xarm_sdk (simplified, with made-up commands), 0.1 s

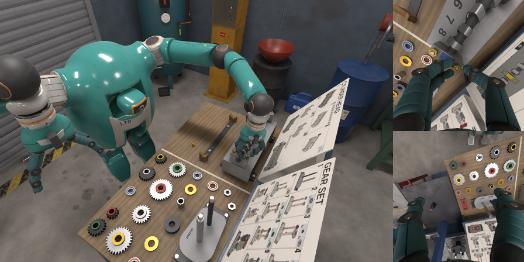R 418 -319 1205, 0 0 -100, 0 100 0, 126, tips 0 -75 146, 12 74 147, -12 74 147. L 610 190 979, 0 0 -100, 70 71 0, 16, tips 0 17 146, 12 -16 147, -12 -16 147. Base. Camera 845 -343 1629, -49 52 -70, 72 69 1
right.set_servo_cartesian([417.7, -318.9, 1205.2, 179.7, 0.0, 180.0])
right.set_gripper_position(850)
right.move_thumb(0.0, -74.9, 145.6)
right.move_index(11.5, 73.6, 146.7)
right.move_middle(-11.5, 73.6, 146.7)
left.set_servo_cartesian([609.9, 190.4, 978.7, -179.8, -0.1, 135.4])
left.set_gripper_position(107)
left.move_thumb(0.0, 16.9, 145.5)
left.move_index(11.5, -16.2, 146.6)
left.move_middle(-11.5, -16.1, 146.6)
base.move(0.0, 0.0, 0.0)

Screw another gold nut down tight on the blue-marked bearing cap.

left.set_servo_cartesian([609.1, 191.0, 978.7, -179.8, -0.2, 163.7])
left.set_gripper_position(109)
left.move_thumb(0.0, 16.9, 145.6)
left.move_index(11.5, -16.3, 146.6)
left.move_middle(-11.5, -16.2, 146.5)
base.move(-0.1, 0.0, 0.0)
